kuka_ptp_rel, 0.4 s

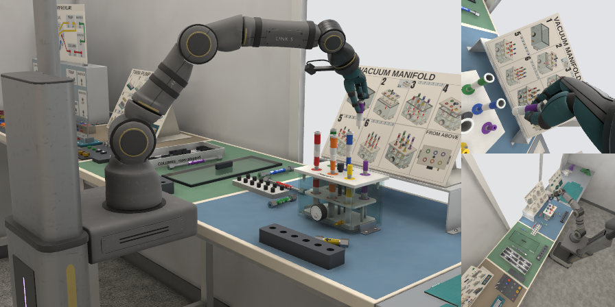R joints 25 29 -6 65 27 51 -60, 586 -236 301, 11 -23 -97, 97 25 4, 5, tips 15 26 104, 15 48 105, 5 37 53. Torso joints 583. Base. Camera -653 -1241 553, 61 76 -23, 78 -63 0

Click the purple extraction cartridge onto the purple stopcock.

PTP_REL {A1 3.69, A2 2.59, A3 2.49, A4 5.57, A5 3.96, A6 -6.35, A7 -7.37}
GRIP(0.0)
